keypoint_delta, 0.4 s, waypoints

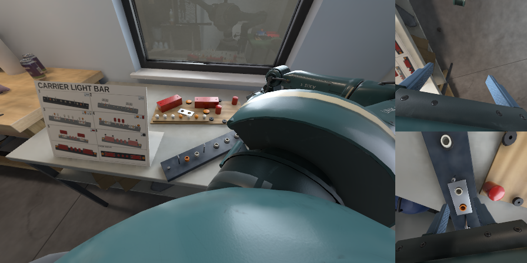R 283 406 466, 0 100 0, -49 0 87, 51. L -498 190 20, 0 100 0, -62 0 -78, 110. Base. Head -52 46. Camera 476, 0 72 70, 100 0 0

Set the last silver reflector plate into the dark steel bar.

R496494502502499495497500506 L500500500 B500500500
